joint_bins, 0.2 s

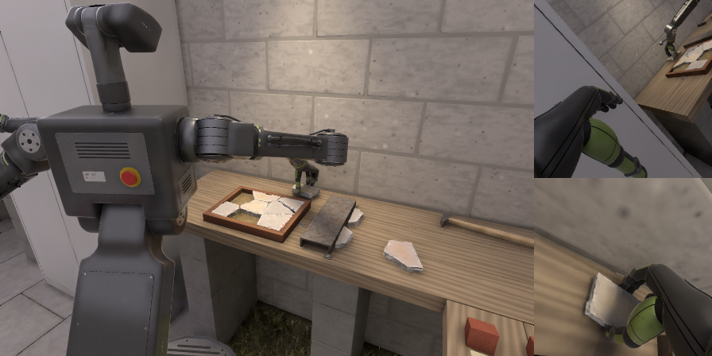R joints 62 67 -82 94 40 -61 77, 515 -443 36, -2 -1 -100, 82 -57 -1, 58, tips 16 11 125, 23 84 126, 6 85 125, -10 40 62, -21 39 56. L joints -12 54 60 103 119 -101 -47, 301 438 283, 28 -38 -88, -51 72 -47, 96, tips 15 12 123, 21 -106 124, 4 -106 125, -13 -107 122, -28 -104 102. Torso joints 427. Base. Camera -665 -415 603, 91 10 -41, 10 -100 -2

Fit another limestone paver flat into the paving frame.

138 135 135 139 139 116 117 117 128 128 128 128 128 128 128 128 128 128 128 127 128 128 127 128 128 128 128 128 128 128 255 128 128 128 128 128 128 128 128 128 128 128 128 128 128 128 128 128 128 128
